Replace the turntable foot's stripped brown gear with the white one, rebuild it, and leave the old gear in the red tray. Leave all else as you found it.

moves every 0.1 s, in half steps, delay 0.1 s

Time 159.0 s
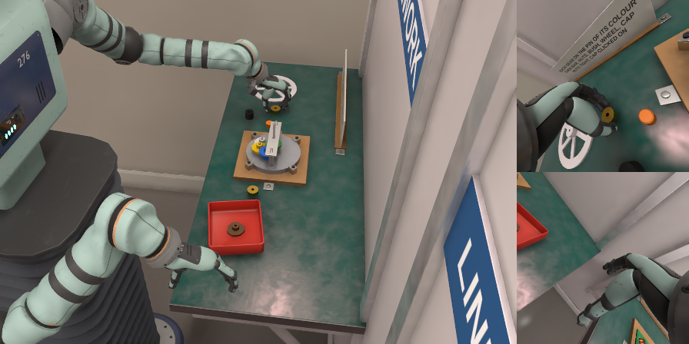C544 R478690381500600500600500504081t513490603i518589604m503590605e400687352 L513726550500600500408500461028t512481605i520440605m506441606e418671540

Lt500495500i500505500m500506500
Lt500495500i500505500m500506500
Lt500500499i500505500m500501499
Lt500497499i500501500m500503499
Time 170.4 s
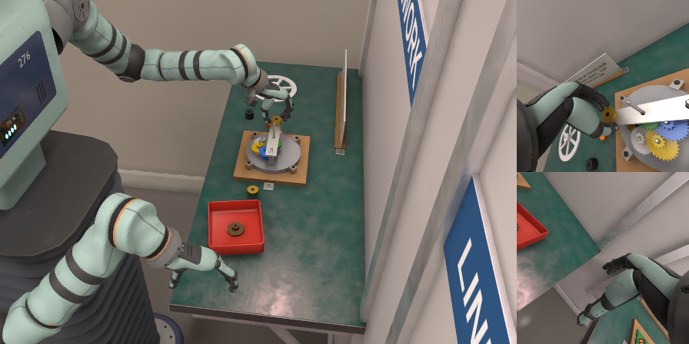C544 R478690381500600500600500504081t513490603i518589604m503590605e400687353 L512708515500600500409500458031t513482604i520439605m505439605e422677531

hold
L498498500
hold
Lt500498500i500503500m500502500
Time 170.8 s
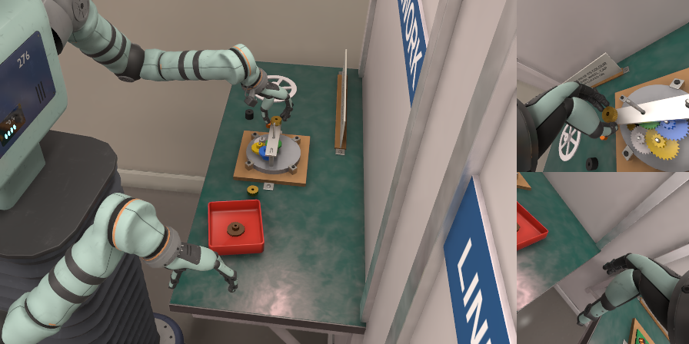C544 R478690381500600500600500504081t513490603i518589604m503590605e400687353 L512708516500600500409500458031t513482604i520439605m505439605e422677531

L498496499t500496500i500505500m500504500
L498496499500498500500i500505500m500504500
Lt500497500i500505500m500504500
L498496499500502500500t500497500i500501500m500504500
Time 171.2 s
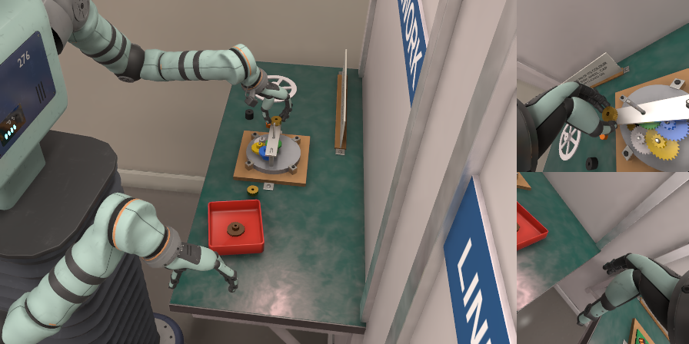C544 R478690381500600500600500504081t513490603i518589604m503590605e400687353 L512708516500600500410500457023t513479604i520443606m505443605e422677531

Lt500500501m500504501
L498496499500504500500t500502500m500505500
L498496499500506500500t500496499i499505499m500502499
L498498499500514500500t501486496i499509498m500506497
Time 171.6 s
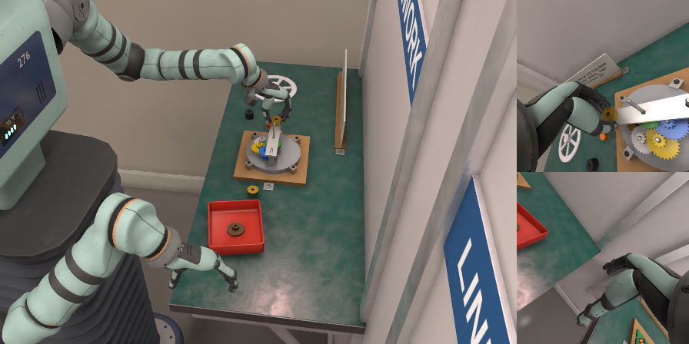C544 R478690381500600500600500504081t513490603i518589604m503590605e400687353 L512707516500600500408500460023t513480605i520443606m505445606e422677531

L498498499500542500500t502478493i498513496m499509495
L496496499500570500500t501483495i499510497m500507497
L496496499500582498500t501482495i498511497m500508497
L498496499500578498500t501481493i498513496m500509496
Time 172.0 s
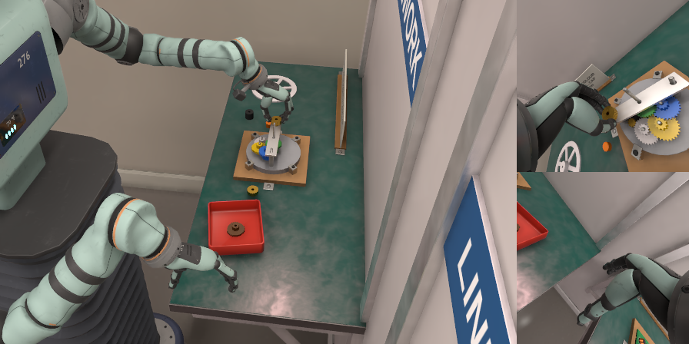C544 R478690381500600500600500504081t513490603i518589604m503590605e400687353 L512708516500600500400500497019t514476604i520444605m505446605e420671540

L498496499500548500500t501478492i498514495m500510495
hold
Li498515495m500510496
Lt499479492
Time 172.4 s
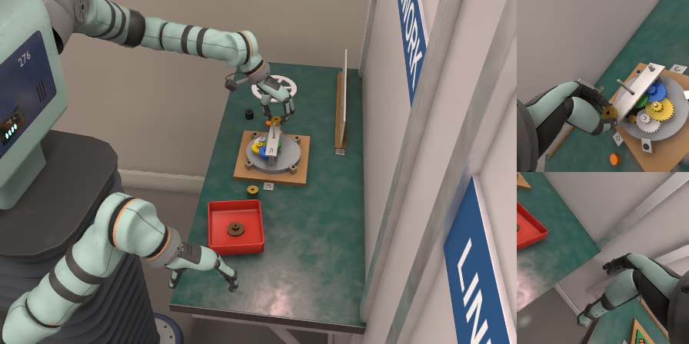C544 R478690381500600500600500504081t513490603i518589604m503590605e400687352 L513708516500600500403500526018t515476604i520444605m505447604e421663547

L495496497500508500500
L495496497500546500500
L495496497500578500500e527466516
L495496497500556500500
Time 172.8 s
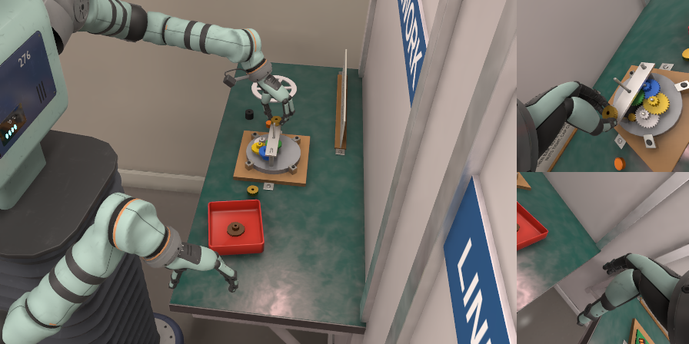C544 R478690381500600500600500504081t513490603i518589604m503590605e400687352 L513708516500600500412500547018t515476604i519443605m505446605e422660548

L495496495500522500500t497480492
hold
hold
L493496496500546502500t494480492i499516495m500508496
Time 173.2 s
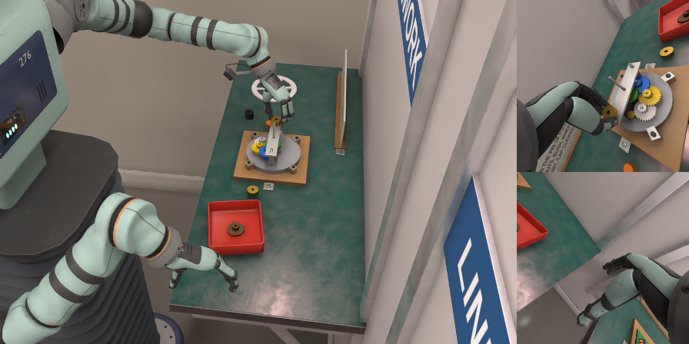C544 R478690381500600500600500504081t513490603i518589604m503590605e399687352 L513708516501600500421500562018t517475604i519443605m505447605e425658549

L495496495500582502500
L495496495498560500500
L493496496500524500500t493480493
hold
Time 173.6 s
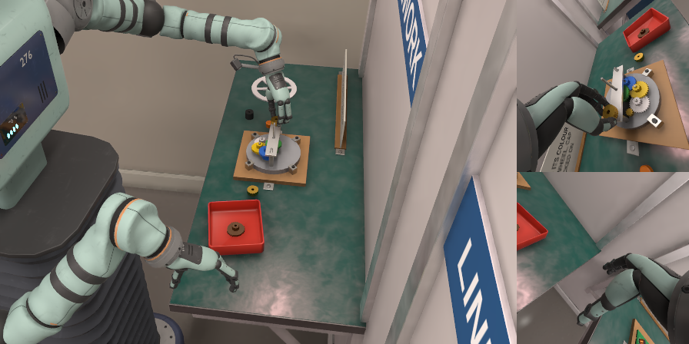C544 R478690381500600500600500504081t513490603i518589604m503590605e399687352 L513708516500600499450501587017t515475603i520443606m504448604e432656548

hold
Lt495485495i499513497m501505498
L491496496500500502500t498495498i500504499m500502499
Lt500501500i500499500m500499500
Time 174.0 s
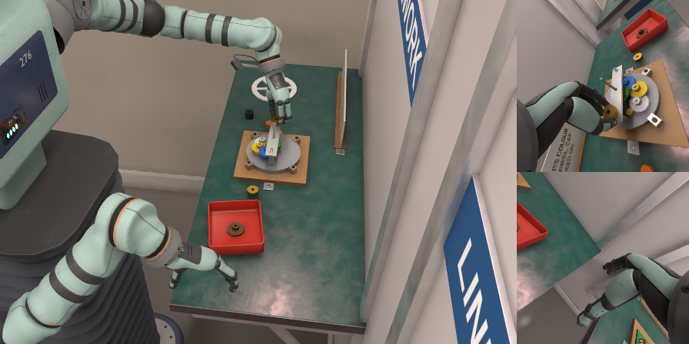C544 R478690381500600500600500504081t513490603i518589604m503590605e399687352 L513708516501600500451500587017t515475604i520442606m504448604e432656548

L491496496500498500500i500499500m500499500
L491496496500494500500t500502500i500499500m500498500
L493496496500486502500t500502500i500498500m500497500
L495496495500452502500t500506500i500495500m501493500e471508507
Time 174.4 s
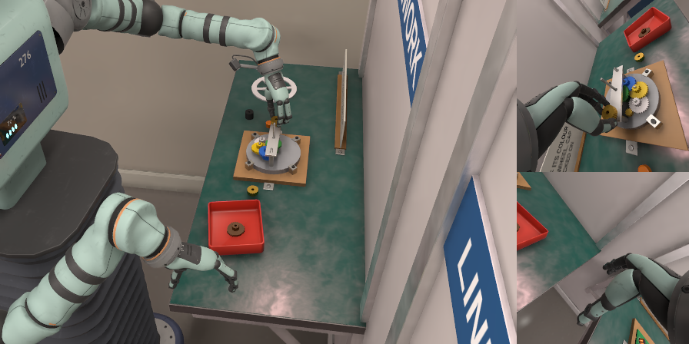C544 R478690381500600500600500504081t513490603i518589604m503590605e399687352 L513708516500600500447500585022t515477604i520440606m503445605e431656548

L495498497500414500500t499507501m501491500
L495498497500398500500t498506501i500498500m502491500e455518503
L497496497500402498500i500500499m501496500
L500494498500438498500m501500500
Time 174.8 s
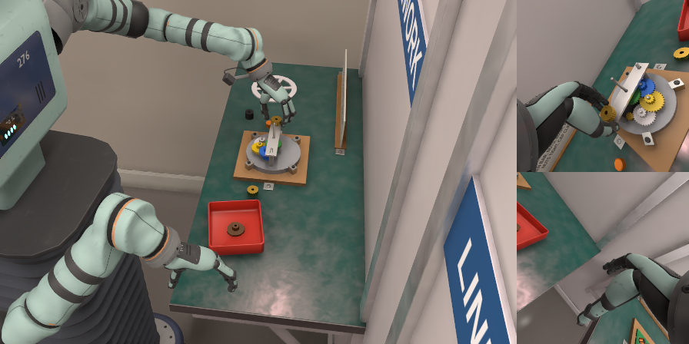C544 R478689381500600500600500504081t513490603i518589604m503590605e400687352 L512708516499600500407499537035t514484605i520436606m505436605e423658550

L500496498500478498500
hold
hold
hold
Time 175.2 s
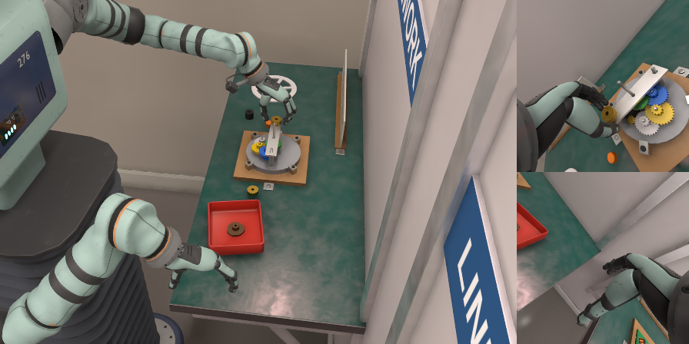C544 R478690381500600500600500504081t513490603i518589604m503590605e400687352 L512708516500600500402500519035t513485605i520436605m505437605e421662548

hold
hold
L497496497
hold
hold
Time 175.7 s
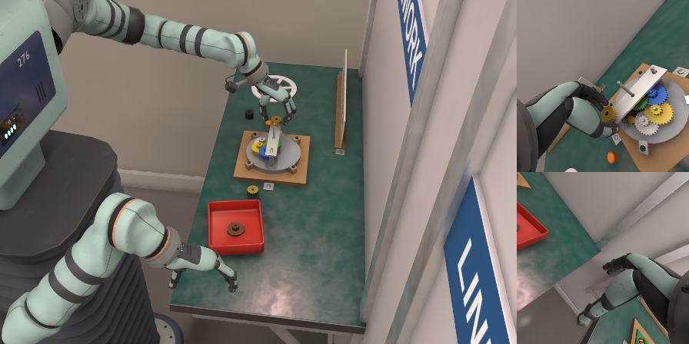C544 R478690381500600500600500504081t513490603i518589604m503590605e400687352 L512708515500600500402500520035t513485605i520436605m505437605e421662548

hold
Lt500494499i500504500m500504500
L498496499500498500500
Lt500495500i500504500m500504500
L500496498502502500500t499497500i500504500m500504500
Lt499497500i500504500m500504500
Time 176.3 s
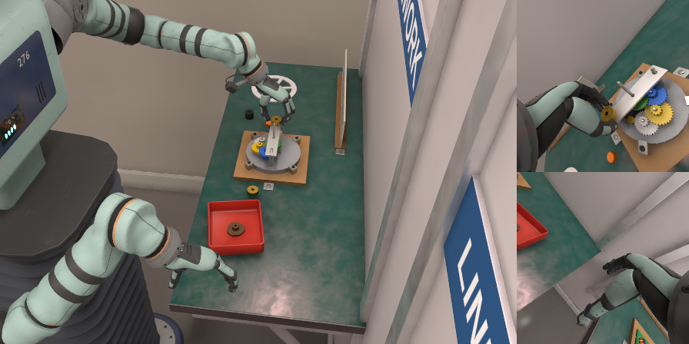C544 R478690381500600500600500504081t513490603i518589604m503590605e400687352 L512708515500600500402500519027t513480604i520440605m505441605e421662548

L498496499500504500500t500496500i500504500m500504500
L498496499500506500500i500504500m500499500
L496496501500514500500t500497499i500501499m500502499
L496496499500542500500t501487496i499506498m500506497
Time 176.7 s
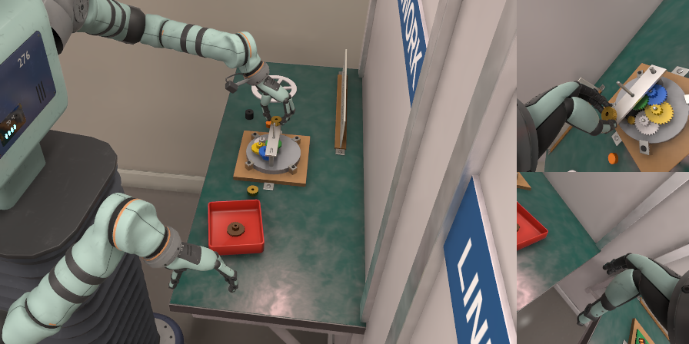C544 R478690381500600500600500504081t513490603i518589604m503590605e400687352 L512708515500600500402500522022t513478605i520443605m505443605e421661548

L498498499500570500500t502480493i498510497m499511496e522470515
L498496500500580500500t501479493i498512497m499512496
L498496499500578500500t499479492i499513496m500511496
L497494497500550500500
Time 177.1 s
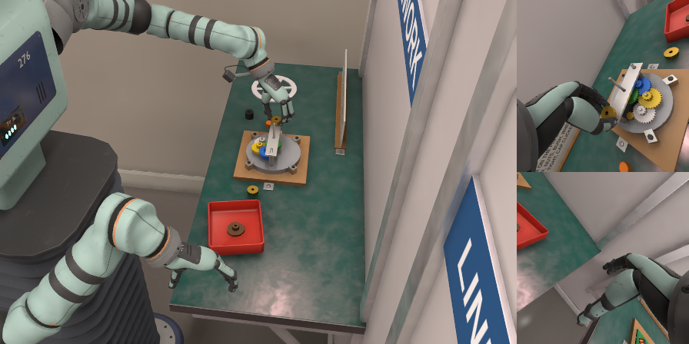C544 R478690381500600500600500504081t513490603i518589604m503590605e400687353 L512708516500600500422500562018t516475604i519442605m504445604e426655551

Lt494480492i499514496
L495494495500504500500t492480492
hold
Lt490481492
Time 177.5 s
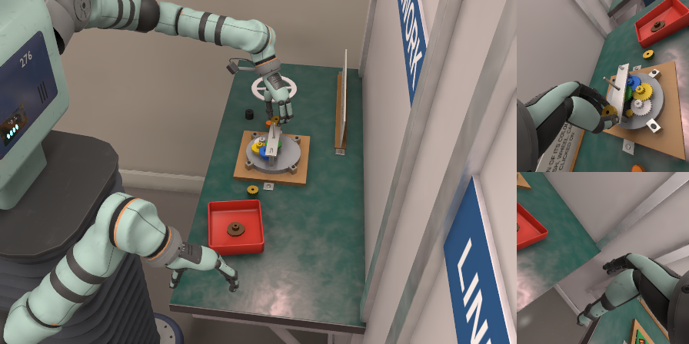C544 R478690381500600500600500504081t513490603i518589604m503590605e400687352 L513708516500600500437500578017t520474604i520442605m504446604e429654550

Lt495486495i499511497m501506497
Lt497495499i500504499m500502499
L492496494500500500500t500501500i500499500m500499500
Li500499500m500498500
L495496495500502500500t500502500i500498500m500498500
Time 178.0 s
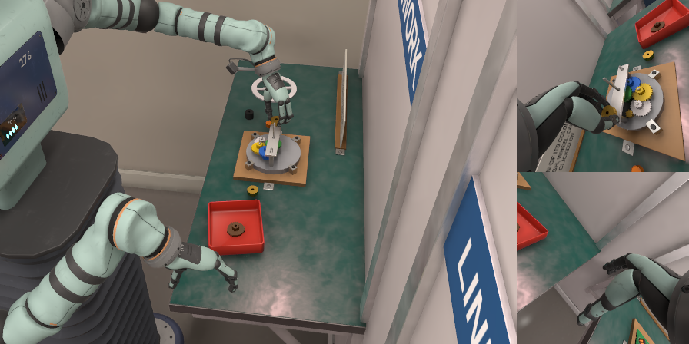C544 R478690381500600500600500504081t513490603i518589604m503590605e400687352 L513708516500600500437500577020t521475604i520441605m503445604e429654550

L497494497t500502500i500497500m500498500
L498490499t499507500i500494500m500495500
L498478499t496511500i500491500m501489500
L497464497t494510500i500494500m502490500
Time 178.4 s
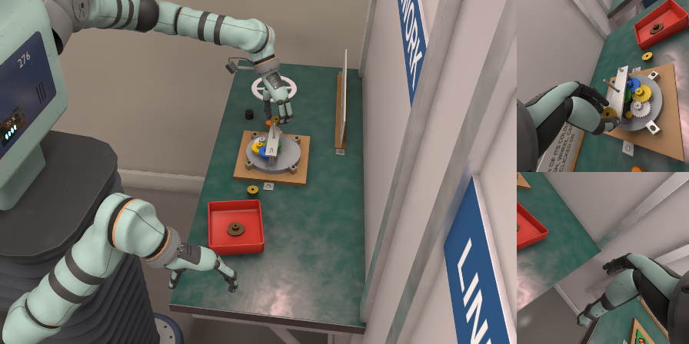C544 R478690381500600500600500504081t513490603i518589604m503590605e400687353 L512707515500600500437500578028t520479604i520437605m503441605e429654550

L493444487500492500500i500497500m502494500e495476514
L489430474500482500500t496504500e492468518
L485436458500472500500e492468518
L480456445500466500500
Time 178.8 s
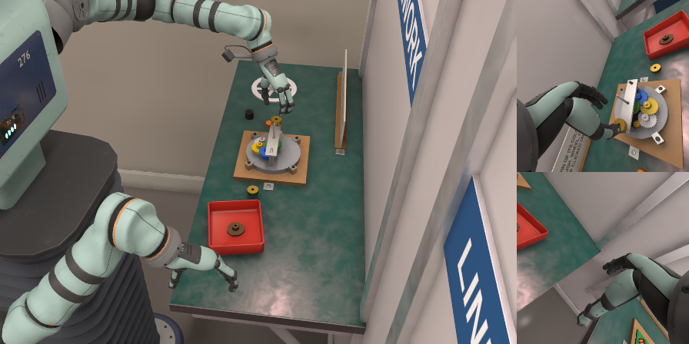C544 R478690381500600500600500503081t513490603i518589604m503590605e400687352 L511695512500600500430500571043t514488604i520432605m506433605e428649553

L479482441500464500500
L479502441498462500500
L480516443498462500500
L480526443500462500500e502556468
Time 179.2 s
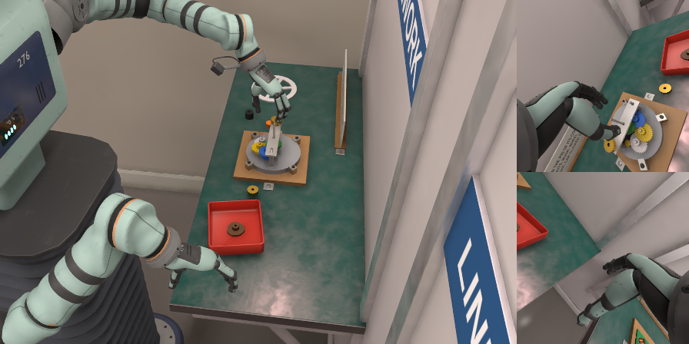C544 R478690381500600500600500504081t513490603i518589604m503590605e400687352 L507692499500600501413499549043t514489604i520432605m506433605e428647554

L481532441500462498500
L481536441500462498500
L479540441500462500500
L479542441500462500500
